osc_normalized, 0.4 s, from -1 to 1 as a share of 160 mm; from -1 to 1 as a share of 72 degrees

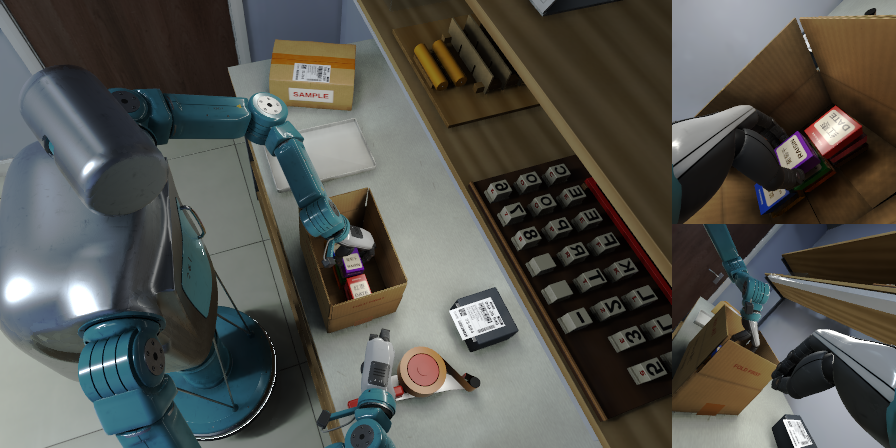R 462 -235 231, 24 52 -82, 35 74 57, 0, tips 15 41 124, 21 51 126, 5 49 125. L 480 9 105, -14 -6 -99, -99 -8 14, 43, tips 16 -17 124, 21 -75 125, 4 -76 125. Base. Camera 292 -455 1161, 14 47 -87, 98 -22 4

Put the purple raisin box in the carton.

[0.000, 0.000, 0.000, 0.000, 0.000, 0.000, 1.00, 0.000, 0.000, 0.000, 0.000, 0.000, 0.000, 0.000, 0.000, 0.000, -0.001, -0.002, -0.068, 0.000, 0.000, 0.000, 0.07, -0.004, 0.073, 0.010, 0.001, -0.049, 0.006, 0.000, -0.034, 0.006, 0.000, 0.000, 0.000]
